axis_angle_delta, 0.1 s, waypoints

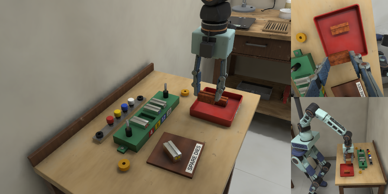R 549 -129 90, 0 0 -100, -94 -33 0, 51. Base. Camera 200 350 465, 67 -48 -56, -62 -78 -7

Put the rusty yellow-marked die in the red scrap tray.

position: -1.0 -1.5 -0.7; rotation: 0.16 0.15 -0.98 0.5; gripper: 4.2
base: 0.0 0.0 0.0
